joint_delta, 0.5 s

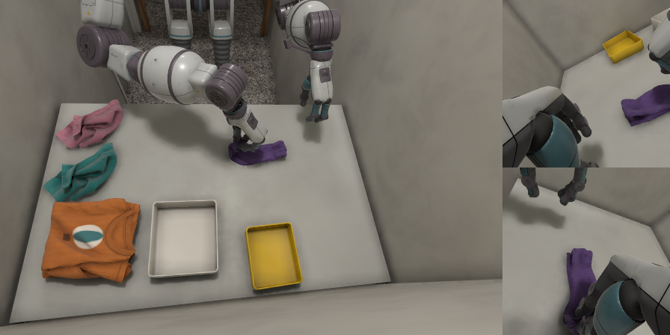R joints 46 14 -49 99 38 -87 -4, 587 88 66, -13 -21 -97, 52 82 -25, 0, tips 19 44 154, 31 62 155, 6 62 154. L joints 6 19 6 131 11 -90 18, 510 320 113, 0 0 -100, -98 -21 0, 42, tips 21 -27 153, 30 -89 155, 6 -89 155. Torso joints 549. Base. Camera 1018 -44 822, -40 18 -90, 15 98 13

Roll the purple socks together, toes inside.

R497501497493499501498500t505530488i498481492m501493496 L500500500500500500500501t500500500 B500500500
